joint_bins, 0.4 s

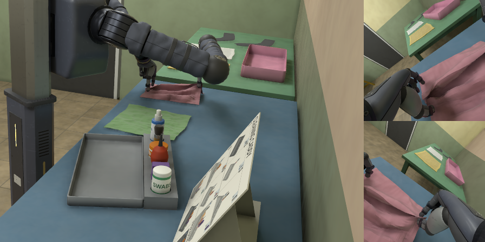R joints 63 47 -69 99 64 -57 19, 580 -156 63, -3 5 -100, 84 54 0, 1, tips 15 28 124, 18 44 123, 6 45 63, -10 43 56, -22 41 51. L joints 92 10 -115 110 55 -92 141, 463 17 22, 3 -4 -100, -84 -54 0, 39, tips 15 -10 125, 15 -84 125, 6 -44 74, -10 -40 66, -21 -39 59. Torso joints 664. Base. Camera -930 -1399 669, 70 61 -37, 68 -72 9

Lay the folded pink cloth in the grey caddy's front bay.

128 128 128 127 128 128 127 1 128 128 128 128 128 128 128 128 128 128 128 128 128 128 128 124 127 126 125 125 130 129 105 128 128 128 128 128 128 128 128 128 128 128 128 128 128 128 128 128 128 128
